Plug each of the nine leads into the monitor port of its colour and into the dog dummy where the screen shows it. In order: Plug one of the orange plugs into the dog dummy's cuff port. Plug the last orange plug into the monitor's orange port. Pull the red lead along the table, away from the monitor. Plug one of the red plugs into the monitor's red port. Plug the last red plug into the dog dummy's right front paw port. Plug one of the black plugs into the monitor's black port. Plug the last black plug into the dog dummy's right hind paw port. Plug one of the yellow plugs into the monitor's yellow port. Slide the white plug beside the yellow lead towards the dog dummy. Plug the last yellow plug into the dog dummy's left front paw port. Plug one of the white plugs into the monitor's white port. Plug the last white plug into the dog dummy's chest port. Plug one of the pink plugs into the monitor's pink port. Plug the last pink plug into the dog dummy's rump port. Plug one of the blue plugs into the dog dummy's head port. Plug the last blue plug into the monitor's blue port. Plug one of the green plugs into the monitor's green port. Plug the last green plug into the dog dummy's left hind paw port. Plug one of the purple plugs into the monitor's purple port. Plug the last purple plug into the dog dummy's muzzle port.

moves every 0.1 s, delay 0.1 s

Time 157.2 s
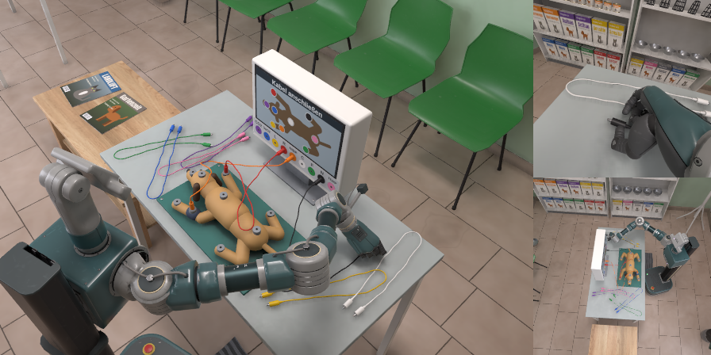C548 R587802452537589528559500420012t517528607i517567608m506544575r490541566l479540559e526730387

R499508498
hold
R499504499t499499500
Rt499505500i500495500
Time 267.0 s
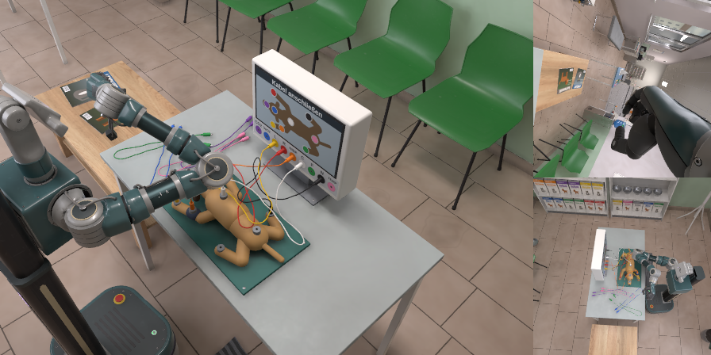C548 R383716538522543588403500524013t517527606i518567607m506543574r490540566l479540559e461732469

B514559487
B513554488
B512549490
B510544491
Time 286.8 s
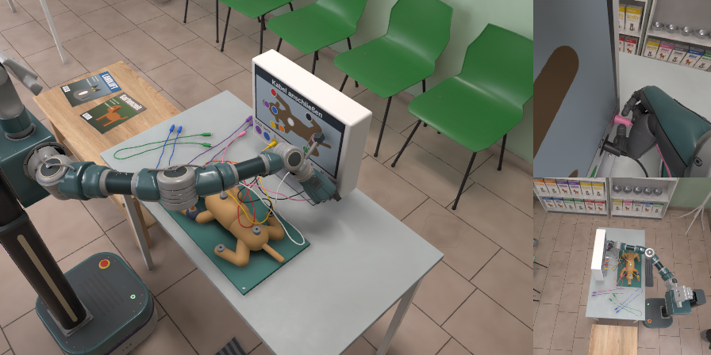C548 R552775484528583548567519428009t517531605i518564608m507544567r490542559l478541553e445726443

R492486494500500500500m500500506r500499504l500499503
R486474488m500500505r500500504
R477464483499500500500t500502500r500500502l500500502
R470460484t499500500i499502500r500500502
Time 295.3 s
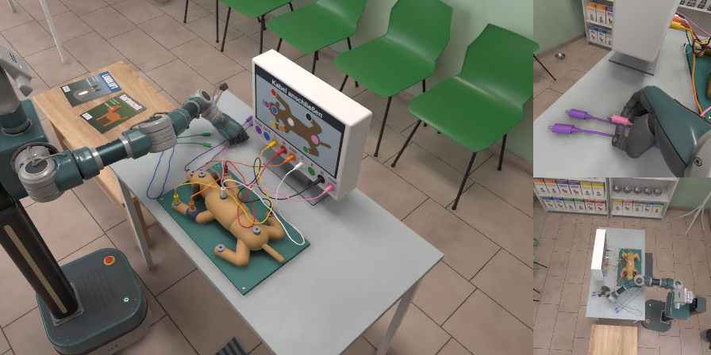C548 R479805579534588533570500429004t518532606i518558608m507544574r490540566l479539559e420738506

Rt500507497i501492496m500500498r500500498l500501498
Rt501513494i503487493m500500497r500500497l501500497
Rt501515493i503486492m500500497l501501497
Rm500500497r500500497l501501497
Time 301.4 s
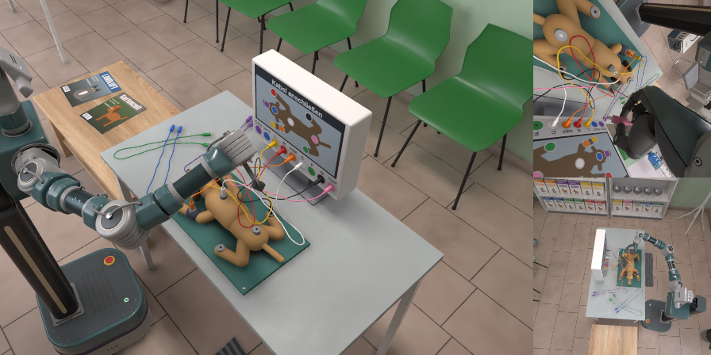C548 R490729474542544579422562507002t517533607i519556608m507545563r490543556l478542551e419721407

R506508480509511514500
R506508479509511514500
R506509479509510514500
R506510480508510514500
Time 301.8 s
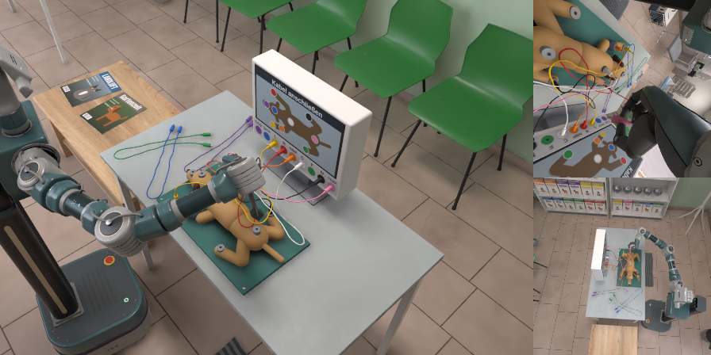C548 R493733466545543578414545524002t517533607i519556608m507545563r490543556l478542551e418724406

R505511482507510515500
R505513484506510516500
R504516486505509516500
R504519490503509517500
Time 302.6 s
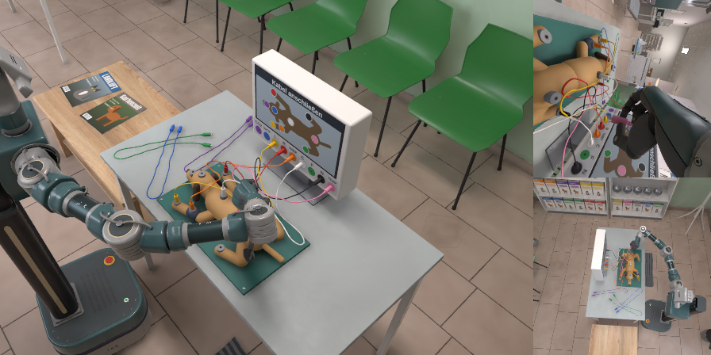C548 R498748454543553573414498551002t517533607i519556608m507545563r490543556l478542551e420730408

R498540498
R497534500
R497525500
R498513501
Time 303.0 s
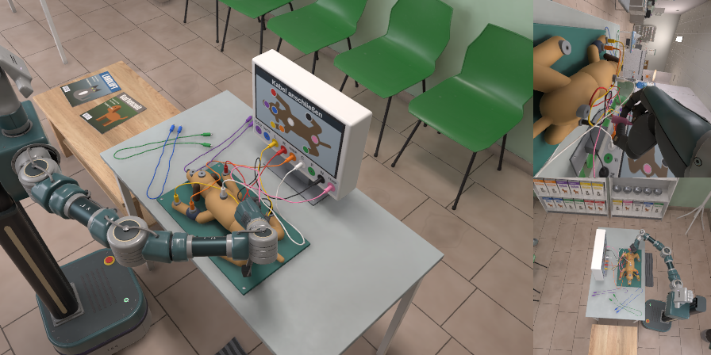C548 R499764452541556572417491555002t517533607i519556608m507545563r490543556l478542551e420736407

Re504498506
R498499501
hold
hold
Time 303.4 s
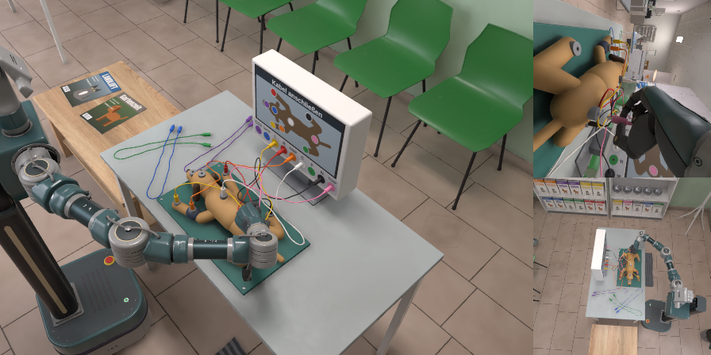C548 R499768452541556572417491555002t517533607i519556608m507545563r490543556l478542551e421736408

R497499500
R496499496505500497500
R495500492509500495500
R494503490510500494500
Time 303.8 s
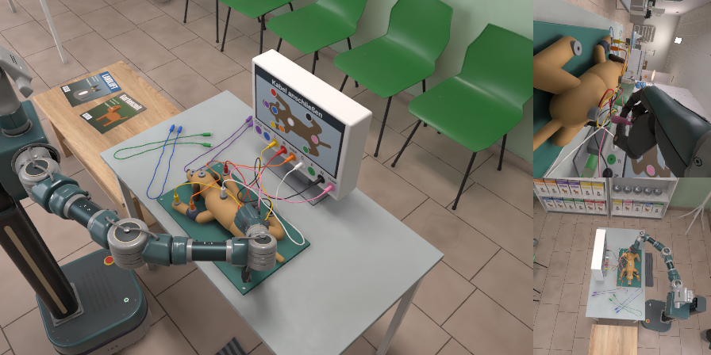C548 R498768451543550575416491554002t517533607i519556608m507545563r490543556l478542551e419738406

R495505493508500495500
hold
R498501500
hold
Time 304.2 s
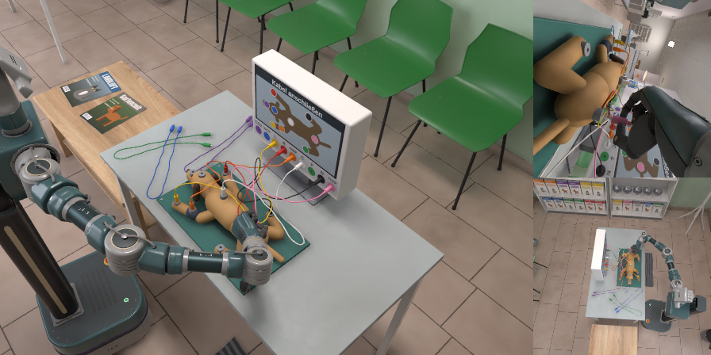C548 R498769449545542578416491553002t517533607i519556608m507545563r490543556l478542551e418739404

hold
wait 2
R497499501
hold
R497499501
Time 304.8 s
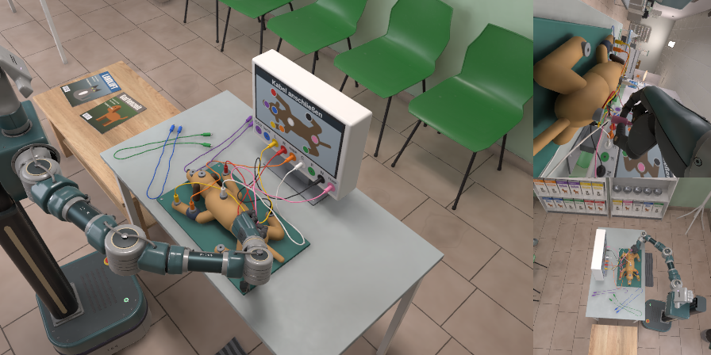C548 R497769449545543578416491553002t517533607i519556608m507545563r490543556l478542551e418739404

hold
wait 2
R498498504
R499498507
R499500508
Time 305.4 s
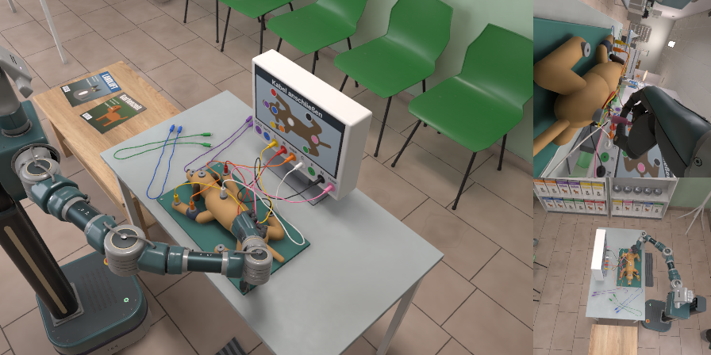C548 R497769449545543578416491553002t517533607i519556608m507545563r490543556l478542551e418739404

R499503505
hold
R498500501
hold
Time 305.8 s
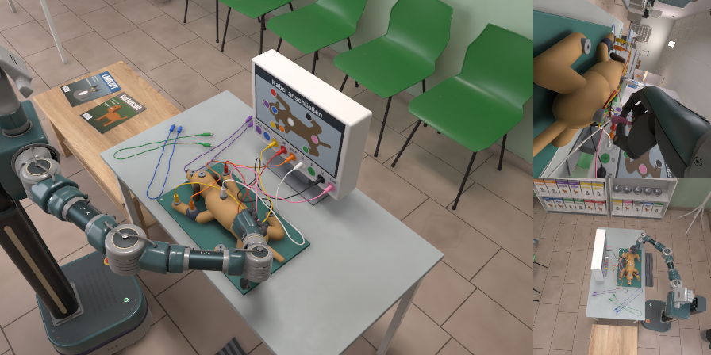C548 R498770451545543578416491553002t517533607i519556608m507545563r490543556l478542551e418740404

hold
R498501500
R498503500
R498505500
R499505500
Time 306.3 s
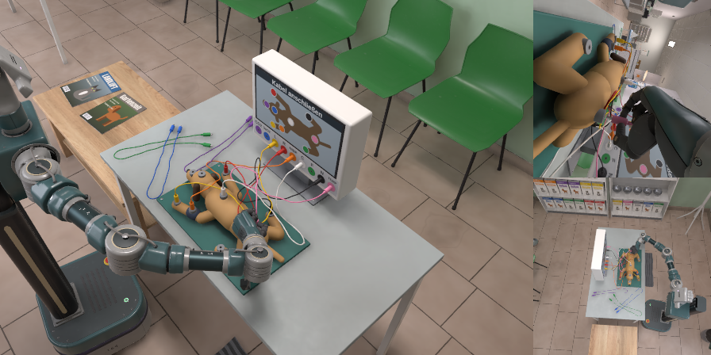C548 R498771451545543578416491553002t517533607i519556608m507545563r490543556l478542551e418740404

R499505500500500499500
R499505500
Rt500509496i501491495
R499503500t501510495i501489494
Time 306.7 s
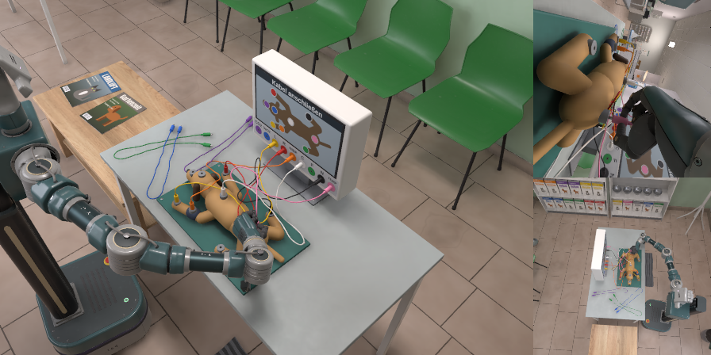C548 R498773451545542579416491553002t517534607i519557608m507545563r490543556l478542551e419741405

Rt502512494i502488493
Rt502513493i503487492
Rt503517490i504483489
R499503501t504525484i505477482m500500501r500500501
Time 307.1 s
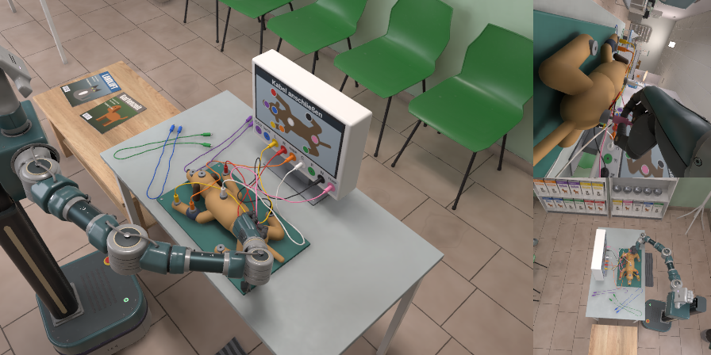C548 R498773451545542579416491553002t516534606i518557608m507545563r490543556l478542551e419741405

R499504501t505526482i506475480
R499507500t505526482
R500509499m500500499
R499511499r500500499
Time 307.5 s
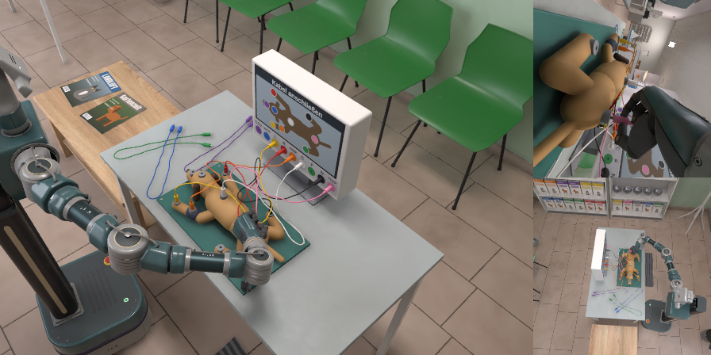C548 R498774451545542579416491553001t515535606i519557608m507545563r490543556l478542551e419741406

R499513500
hold
R500508500
R500508500499500500500
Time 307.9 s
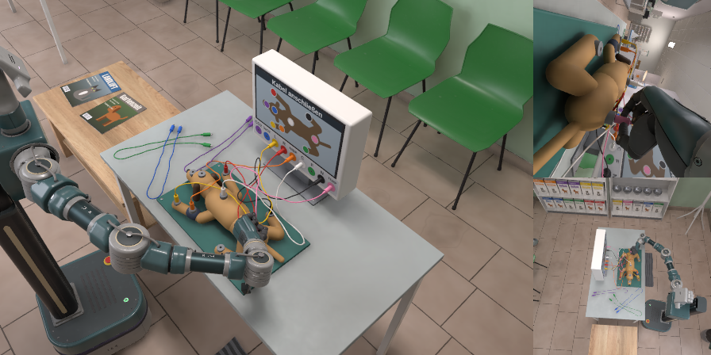C548 R498775451545541579416491553000t514536605i518557608m507545562r490543556l478542551e419742406

hold
R500507500t507524484i506476482
R499503500t506521487i505478485
R498499501t506519489i504480487
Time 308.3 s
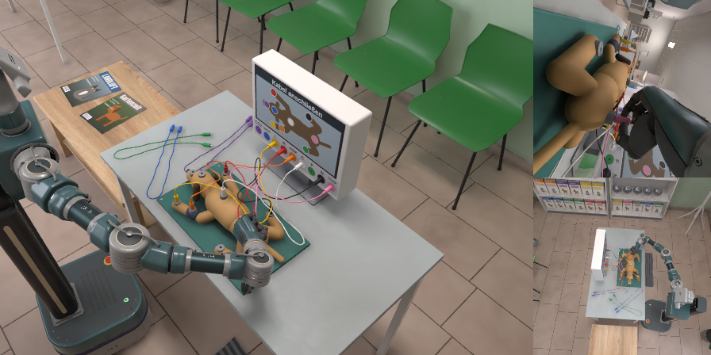C548 R498775451545542579416491553000t514536606i518557608m507545562r490543556l478542551e419742406

R498497501t506517489i504481488
R498497501t504513493i503486492
Rt501505498i501495498
R497499501t499500500i500501500
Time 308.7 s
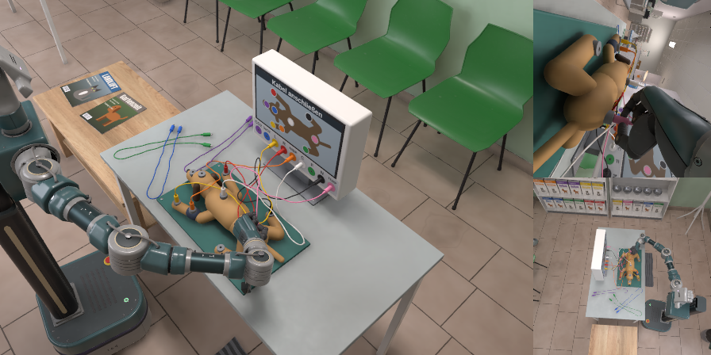C548 R498775451545542578416491553001t516535606i518557608m507545562r490543556l478542551e419741405

Rt499499499i500501500
Rt499499499i500501499
Rt499498499i499502499
R498499501t500495500i499506500m500500502r500499501l500499501
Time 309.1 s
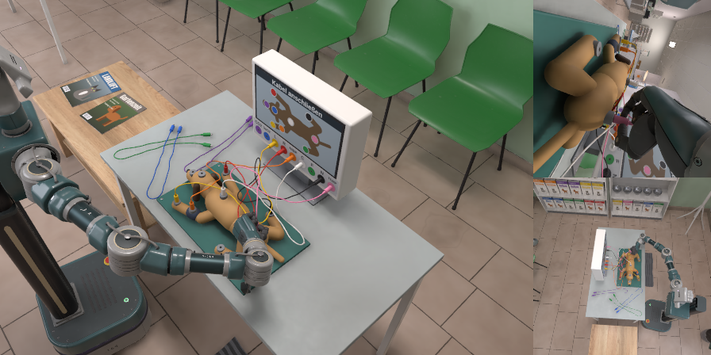C548 R498775451545542578416491553005t514533606i518559608m507545562r490543556l478542551e418741405

Rt501491502i499509500m500499506r500499502l500500503
Rt502494501i499506500m500498507r500498506l500499503
R498498500t503499500m500499507r500499504l501498506
R495491495500500499500t502502499m499500506r500498504
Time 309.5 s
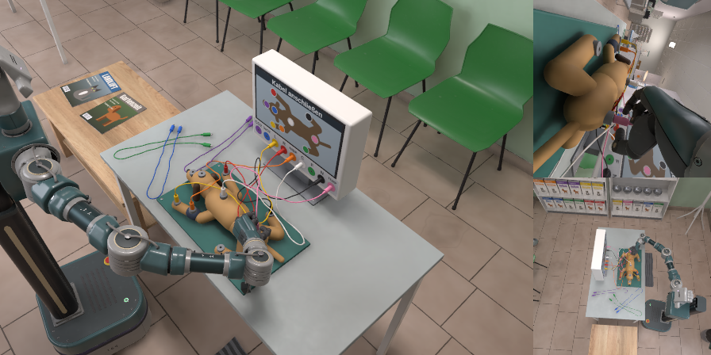C548 R498775451545542579416491553015t516526607i517567608m507543570r490541561l478541555e418741405

R491480489501499497500r500498503l500500503
R490465489502498493500r500499503l500500502
R492453496502496489500m500500501
R495448507501495485500i500499500r500500502e497486495
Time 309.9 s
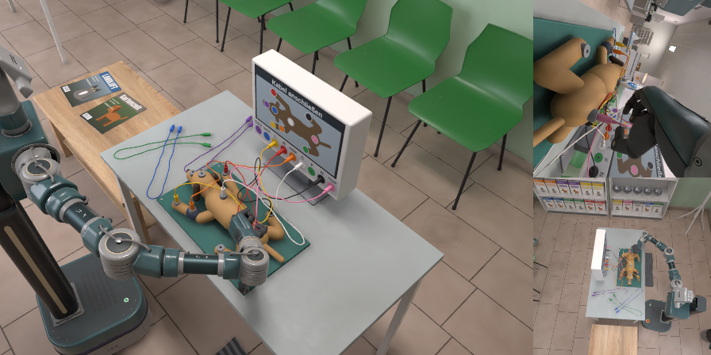C548 R495762448547536581414498551013t517527606i517567608m506543573r490539564l478540558e414738400

R496450515501494484500r500501502
R494458522499492483500l501499501
R491467527497490484500
R489474531495489485500
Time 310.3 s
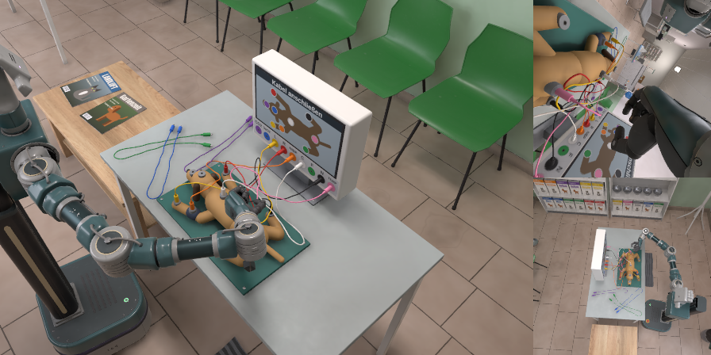C548 R493745454546527585411517543013t517527606i517567608m506543574r490540566l479539559e414734399

R487478532494489485500
R486482531493489485500
R485485530493489486500
R485487530493489486500e504491507
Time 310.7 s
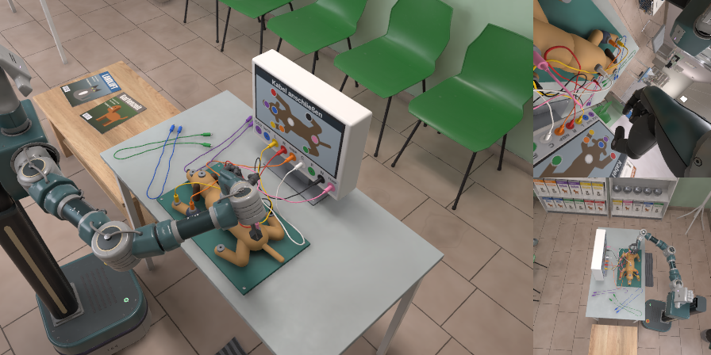C548 R488737467538526589412539526013t517527606i517567608m506543574r490540566l479539560e415731401

R484488529493489486500e505490507
R484489528492490485500
R484491527492490485500
R484492526492490486500
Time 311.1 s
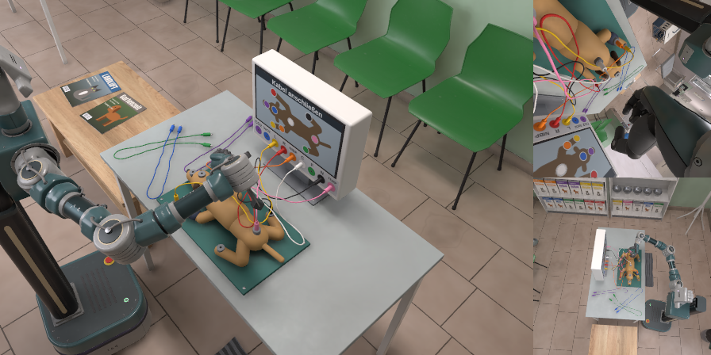C548 R481732481529529591421561506013t517527606i517567608m506543574r490540566l479539560e417727404

R484493526492490486500
R484494526492490485500
R484496525492490485500
R485497525492490486500
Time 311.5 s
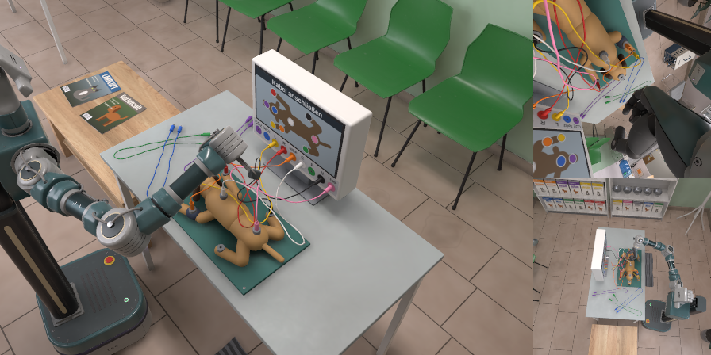C548 R476730490524534591434574490013t517527606i517567608m506543574r490540566l479539560e419725406

R485499525492490486500
R485499525492490486500
R486500525492490485500e504491509
R486501525492490485500e505490511
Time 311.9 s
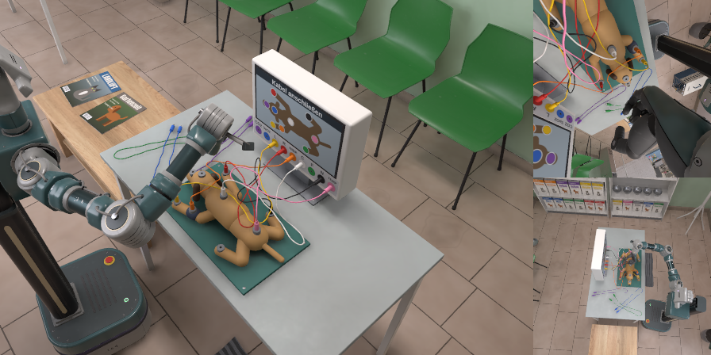C548 R470730500518540590453584472013t517527606i517567608m506543574r490540566l479539560e421722411

R486502524492490486500e504491510
R486503524492489486500
R486503524492489486500
R485504524492489486500
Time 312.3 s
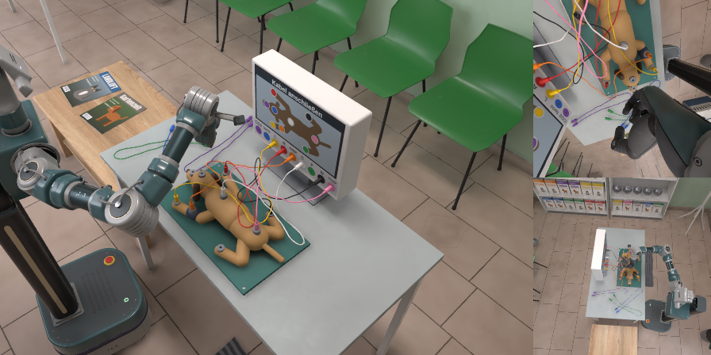C548 R465732510514547587476587457013t517527606i517567608m506543574r490540566l479539560e423718415

R485505524493490486500
R485505524493489486500
R485505524493489486500
R485506524493489486500
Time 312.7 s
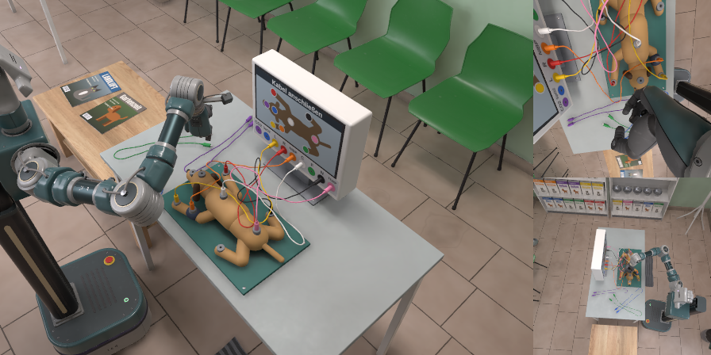C548 R458735521511554583505583445013t517527606i517567608m506543574r490540566l479539560e426715423

R484507524493489486500
R484507523493488486500
R483507523493488486500
R483507523493488486500e503491518
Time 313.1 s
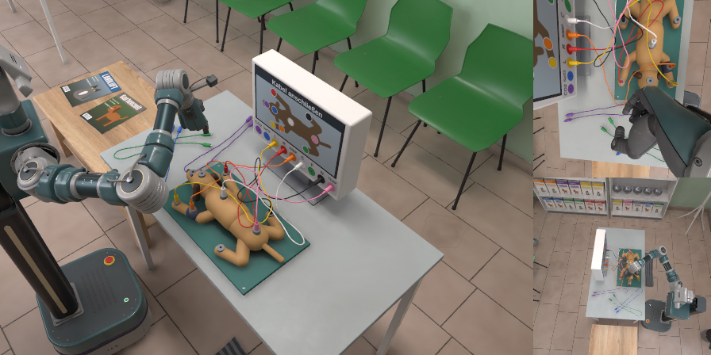C548 R452738531509560579530574440013t517527606i517567608m506543574r490540566l479539560e429712431

R482508524494487487500
R481508523494487487500
R481509522494487487500
R480509522494487487500
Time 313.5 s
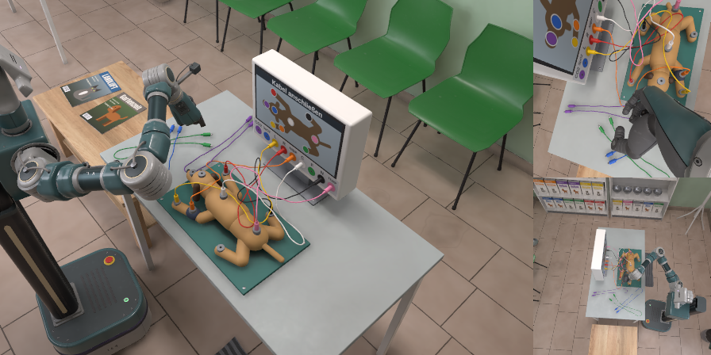C548 R445742540507566575554560442013t517527606i517567608m506543574r490540566l479539560e430709439

R480510523494487487500
R479510523495487487500
R479511522495487487500
R478512522494486488500e500494523
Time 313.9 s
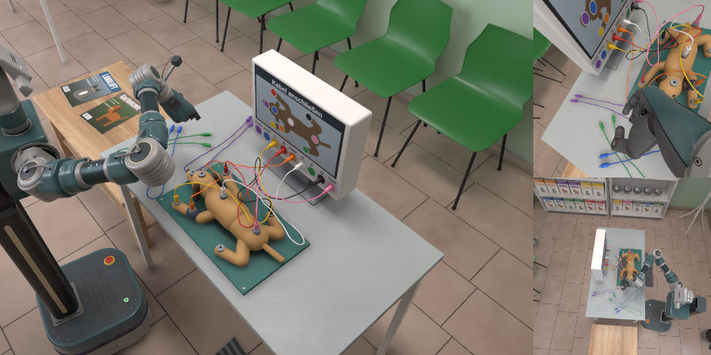C548 R438746548506570571572546449013t517527606i517567608m506543574r490540566l479539560e430707446

R477514522494486488500e500495524
R477516522494486488500e499496526
R477518523494486488500
R478522524493486489500
